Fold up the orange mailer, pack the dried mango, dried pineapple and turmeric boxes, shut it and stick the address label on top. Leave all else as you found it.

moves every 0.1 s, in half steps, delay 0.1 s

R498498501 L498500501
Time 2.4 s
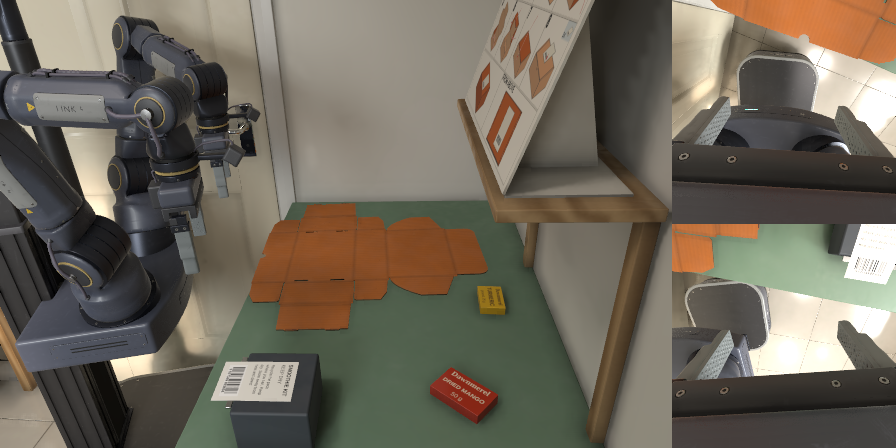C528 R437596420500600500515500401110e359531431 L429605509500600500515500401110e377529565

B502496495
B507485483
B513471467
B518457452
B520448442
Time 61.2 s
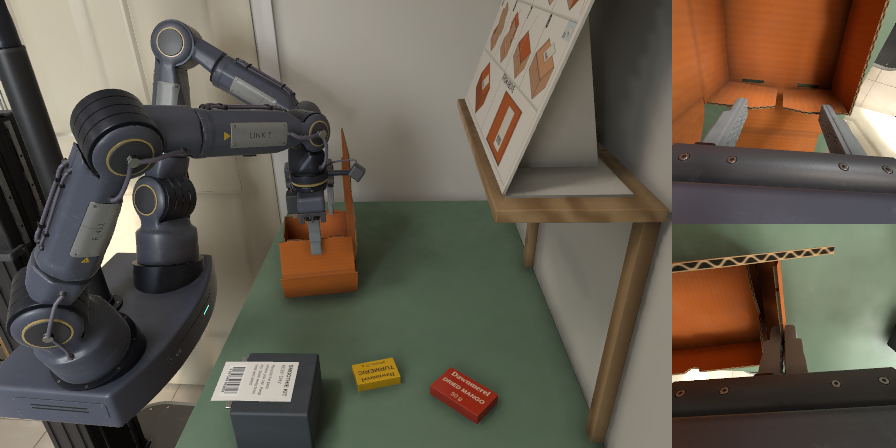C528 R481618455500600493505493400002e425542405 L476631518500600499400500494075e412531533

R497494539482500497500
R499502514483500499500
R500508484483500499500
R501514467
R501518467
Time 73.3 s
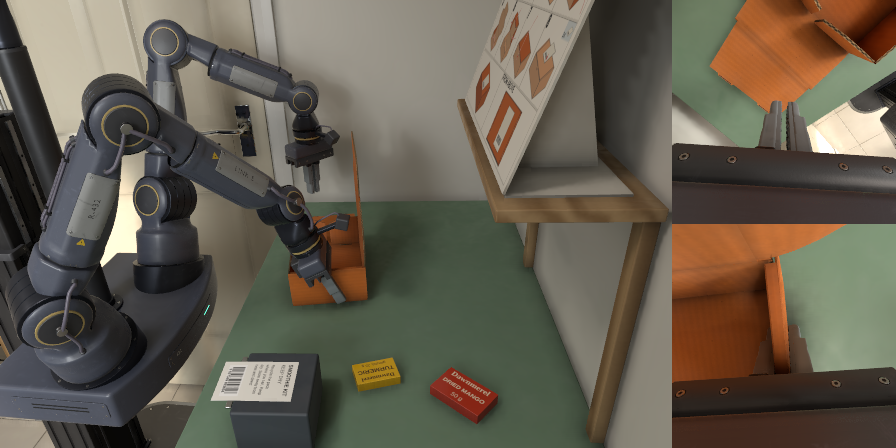C528 R492647452541591500499500400009e421539421 L478623535500600500425500434005e405531536

R520502438499510498500 L599540486504442499500
R519502439499510498500 L602544481504444499500
R519502442499510496500 L595550479504450499500
R520500441499510496500 L582558479503456497500e596544449
R520502441499510496500 L555566487502470499500
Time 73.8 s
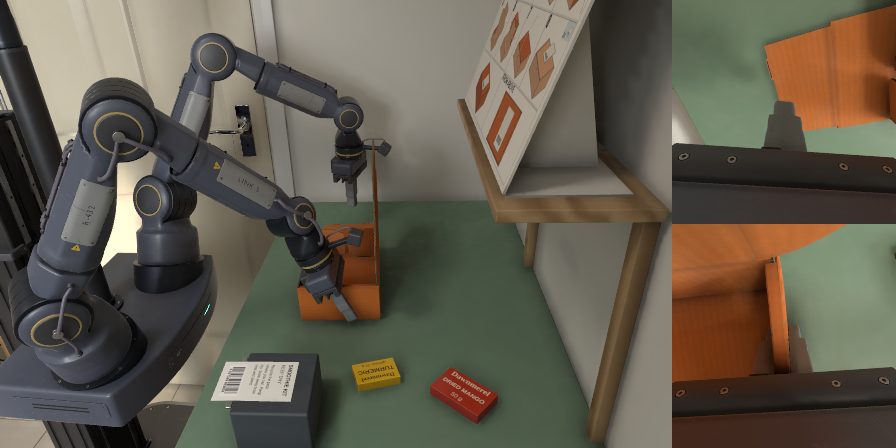C528 R497647438541591496490500401009e422539415 L502635532499600503465502406000e432537525

R517502446499510498500 L526568494502486499500
R510502465 L506558498
R505502485 L500544497
R500506497499500496500 L499522498499500498500
R500512497
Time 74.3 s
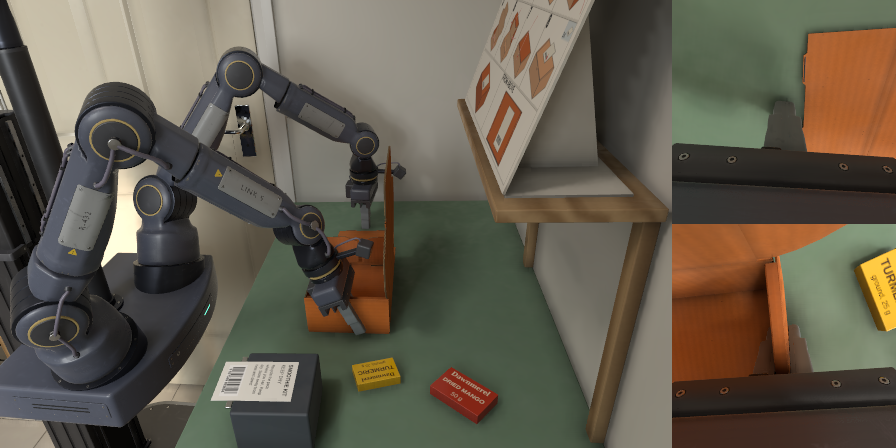C528 R500647429540591494484500401009e423540411 L508649531499600503475503403000e445545520

R500516497
R500520497
R500520497
hold
hold
L498502483
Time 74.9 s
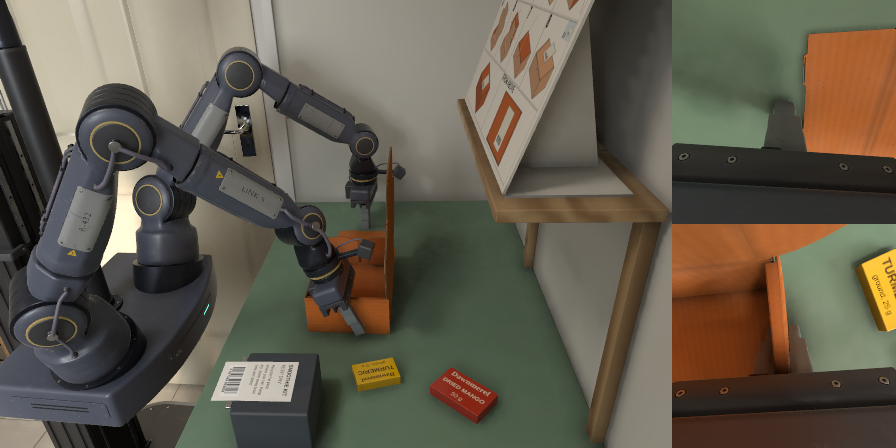C528 R500647429539592494485500401009e424541410 L508649531500600503475503403000e445545520

L498502470500502500500
L500502469
L499500483499502496500
L499496490495502478500
L499492490488504458500
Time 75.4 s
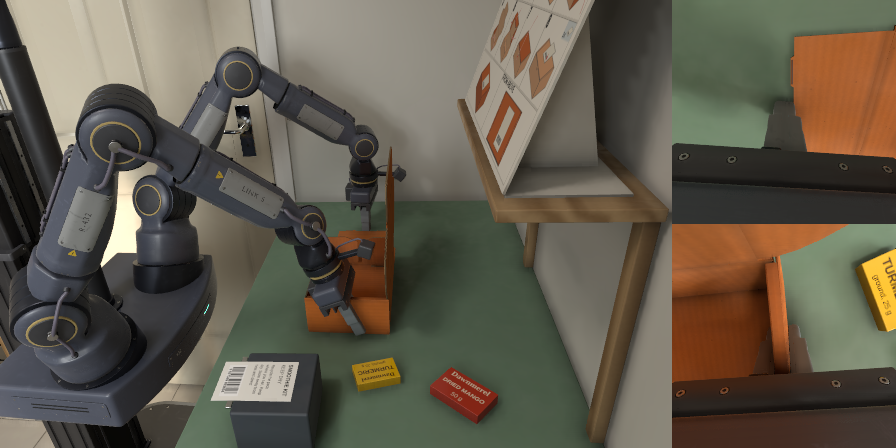C528 R500647429539592494485500401009e424541410 L508649528501600504475504403000e445544519

L499486490483502443500
L497482490482498442500
L497480490489482459500
L495480488494466481500
L498472486489472496500
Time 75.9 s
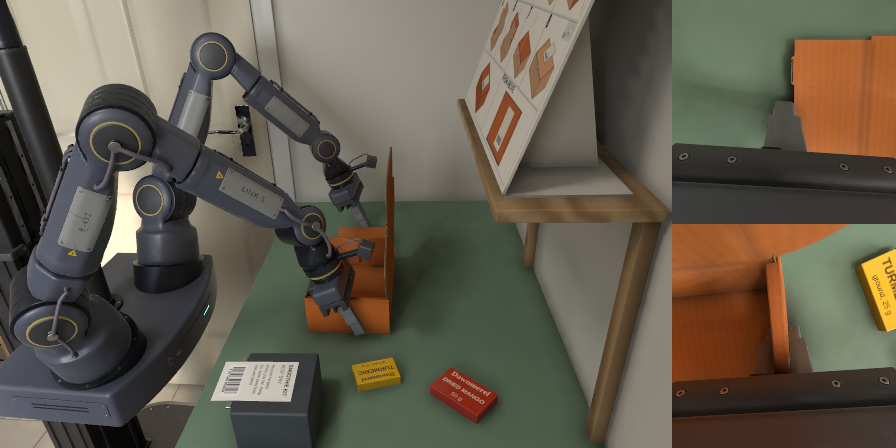C528 R500647429539592494485500401009e424541410 L508646527540591495481503402000e430537528

L497466484480488504500
R502520499 L496462480472500513500
L495464475467504523500
L494470468465510533500
L492478462464516541500
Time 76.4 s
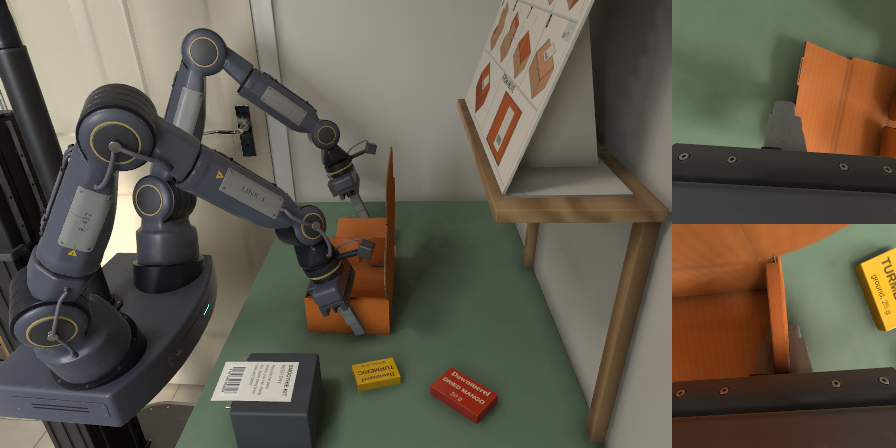C528 R500647429539592494484500401009e424541410 L508638524532593482494483402000e428536531

L491486455465520543500
L490492451467522541500
L489492447474520531500
L487490442483514520500
L488488437491508511500
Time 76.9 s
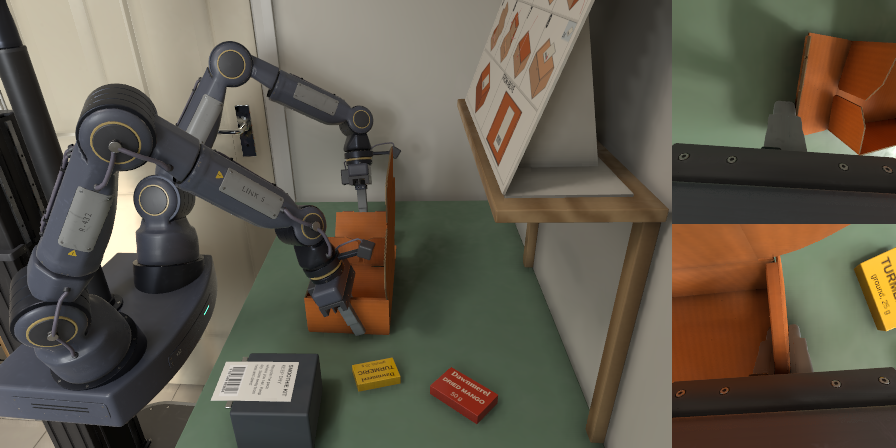C528 R500647429539592494485500401009e424541410 L506635513498589455488455411000e440544532

L489486441498504504523
L496468480504502499500
L502448524509500498536
L505452546509500498500
L505470540507500499500e492494497
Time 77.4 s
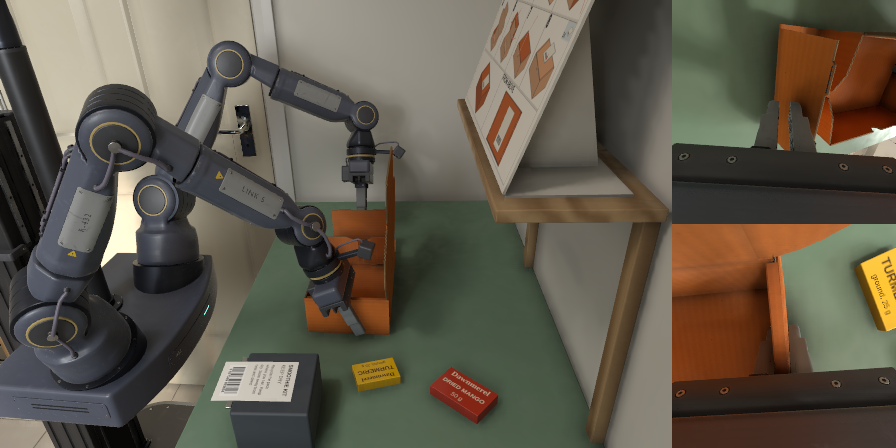C528 R500647429539592494485501401009e424541410 L505627509495590457487457411024e437541530

L505486530506500500500
L501492520504500499500
L500496513
L498498504
hold
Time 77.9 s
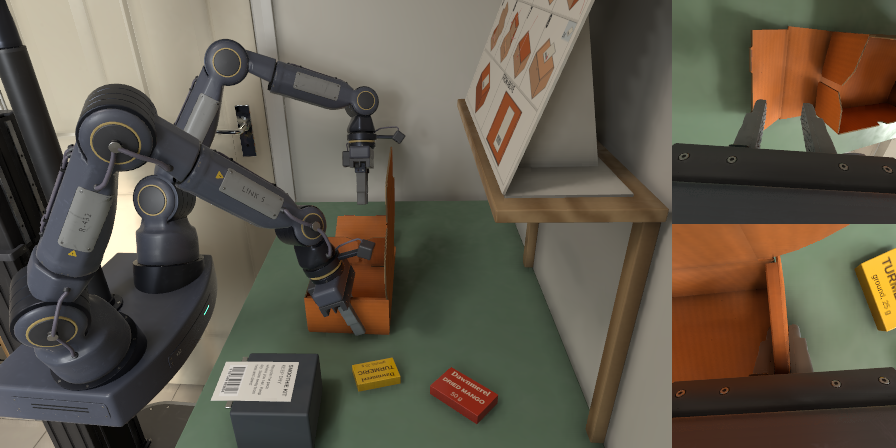C528 R500647429539592494485500401009e424541410 L506625515495592461487460409036e437541530

hold
hold
hold
L496498498
hold
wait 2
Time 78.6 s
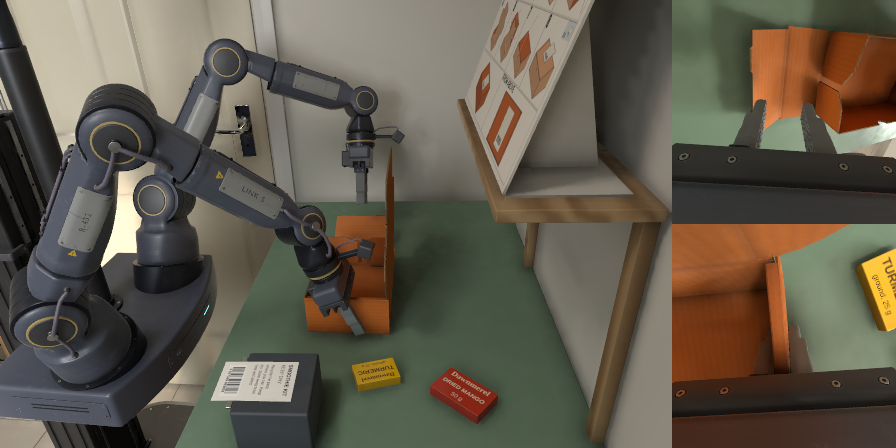C528 R500647429539592494485500401009e424541410 L506625515495592461487460409036e437541530

L502514514491500502500
L505528527481500503500
L506540532477500504500
L504542517479500503494
L498540494486500502500
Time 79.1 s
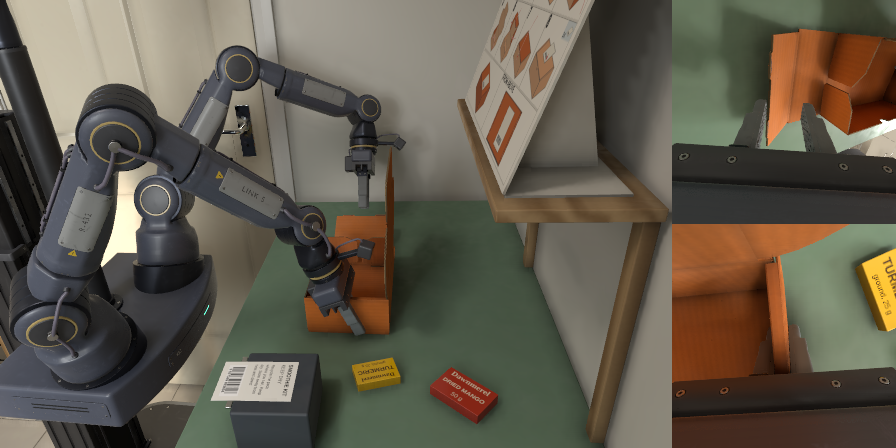C528 R500647429539592494485500401009e424541410 L507631520493586450488450415036e441545534

L495532473
L492518460
L493506461501500502469
L495500475
L498498489500500500500
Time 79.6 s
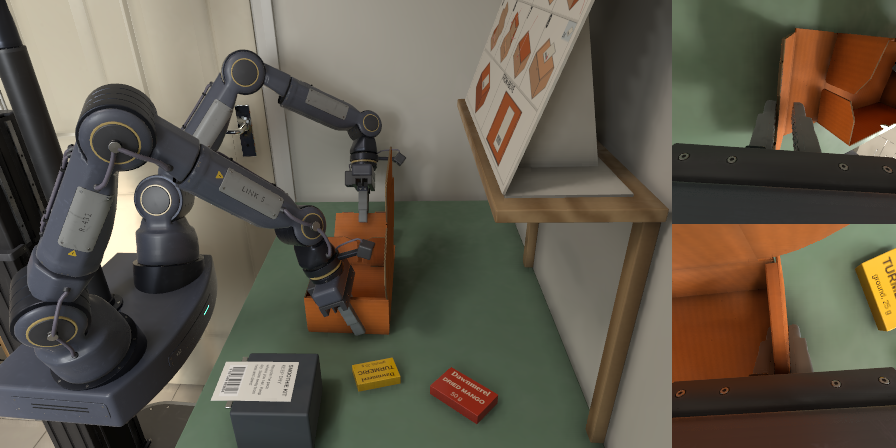C528 R500647429539592494485500401009e424541410 L506636513492584446489446417009e444548534

hold
hold
hold
L500496500502500499500
L499486496511500498500
L498472489520500496500
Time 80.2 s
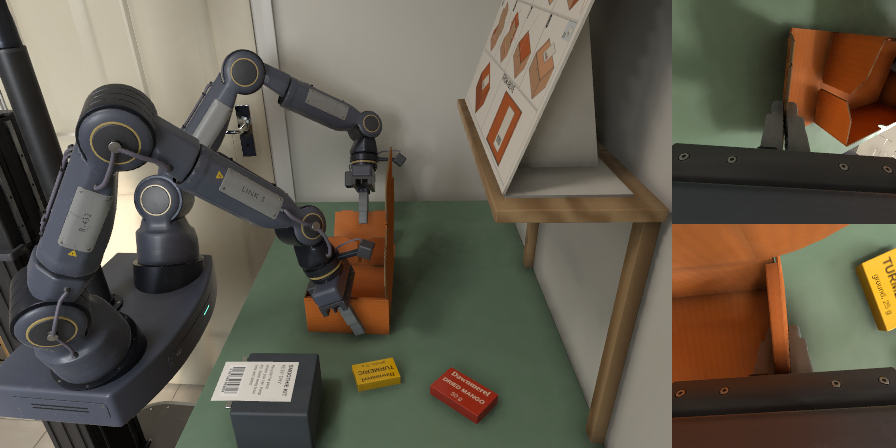C528 R500647429539592494485500401009e424541410 L506636512492585448488447416002e443547533

L496462483527500495500
L496458477530500495500
L495460473529500494500
L495462470527500495500
L493466467527500495500
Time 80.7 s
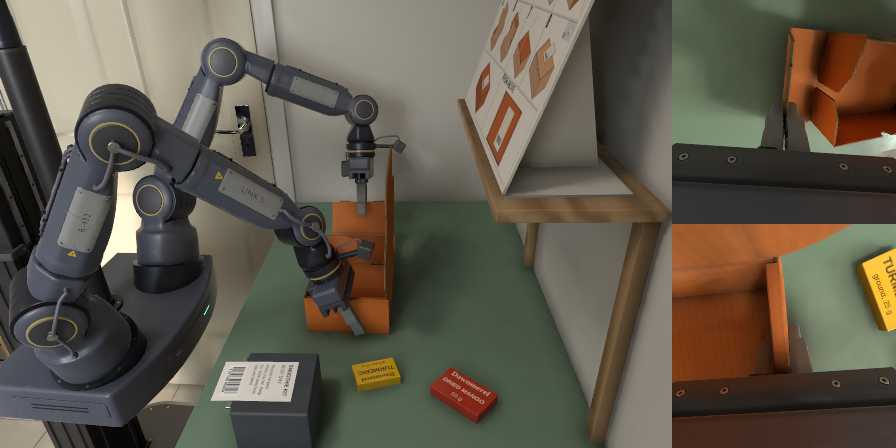C528 R500647429539592495485501401009e424541410 L505626507496596472486471405002e436539525

L494466463527500495500
L493470461527500495500
L493474458527500495500
L492480457526500496500
L492484454526500496500
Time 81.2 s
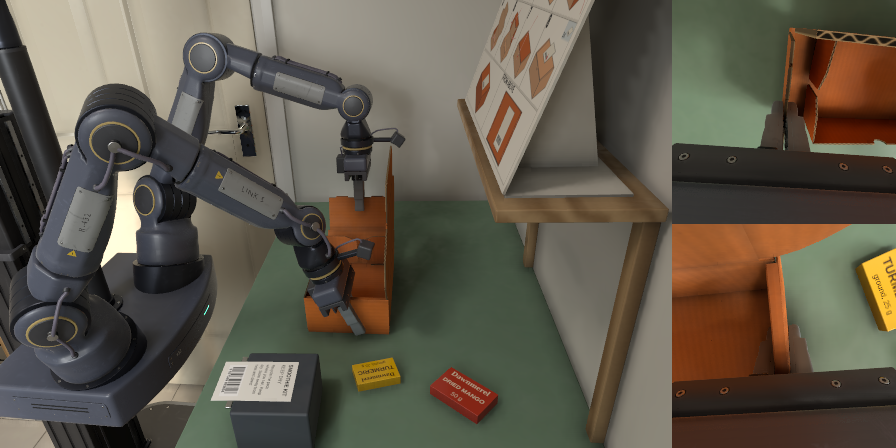C528 R500647430539592495485501401009e424541410 L504619497499600497486497401002e432536515

L492486454526500496500
L491490452527500495500
L492494457525500495500
L493496464523500496500
L498504491520500496500
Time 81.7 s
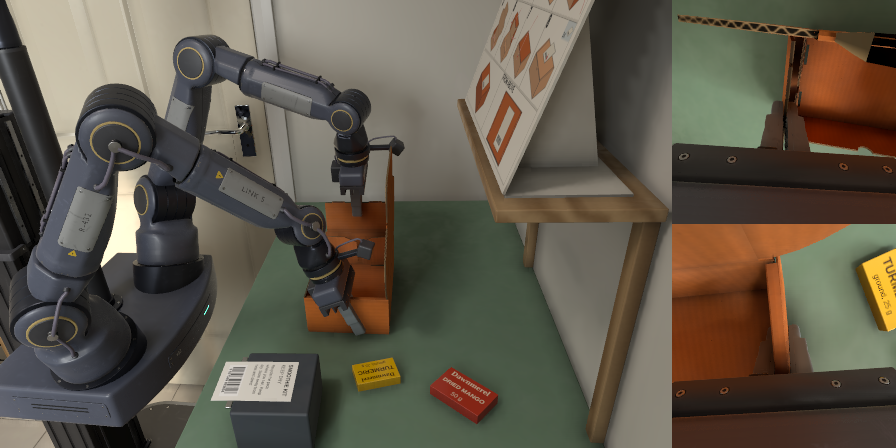C528 R500647430539592494485500401009e424541410 L502617487503598521486521403002e431536502

L503512521517500499500
L504516541507500499500
L504516541496500501500
L504518539489498502500
L502516533489498502528
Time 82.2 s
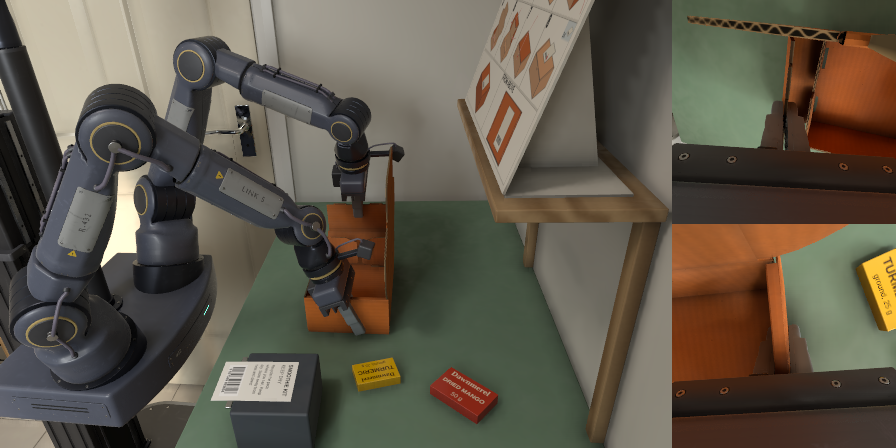C528 R500647430539592494485500401009e424541410 L503620494504597525486526404002e432536502

L501510520491500502500
hold
L498500501
hold
hold
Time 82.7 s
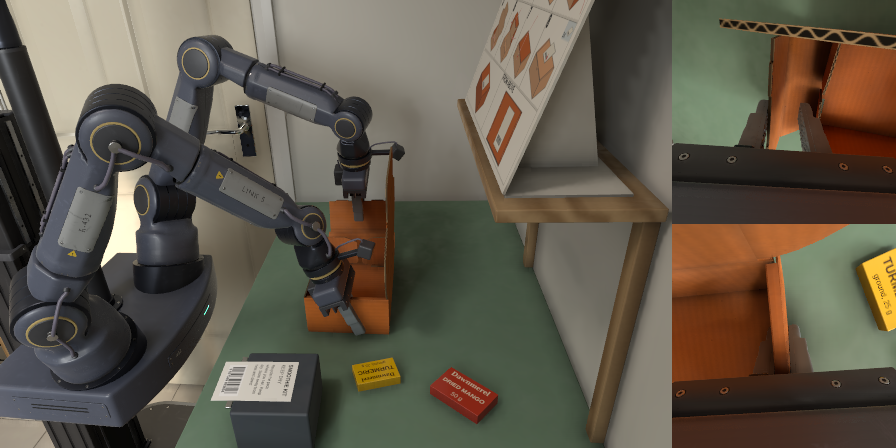C528 R500647430539592494485500401009e424541410 L504622497503598520486520403030e432536506

L498494501500498500513
L501472507487498500500
L502450517471500503507
L503446531456500506500
L504460539447500509500
